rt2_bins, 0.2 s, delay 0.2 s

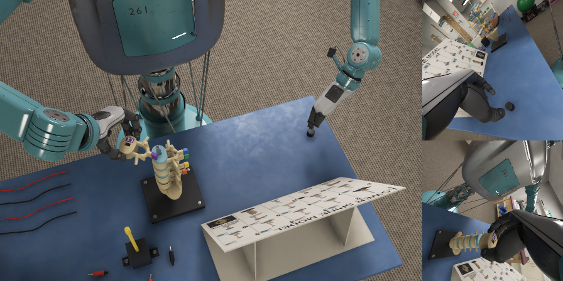R 459 -156 345, 21 27 -94, -78 63 1, 36, tips 15 22 124, 24 72 125, 6 73 125. L 396 372 79, 2 -3 -100, -49 87 -3, 23, tips 15 -20 124, 15 -73 126, 7 -43 74. Base. Camera 921 -142 1151, -45 17 -87, 32 95 1

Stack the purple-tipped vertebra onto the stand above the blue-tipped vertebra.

0 127 138 129 127 127 158 199 128 128 128 128 128 128 128 128 128 128 128 128 128 128 128 194 128 128 128 128 128 128 128 128 128 128 128 128
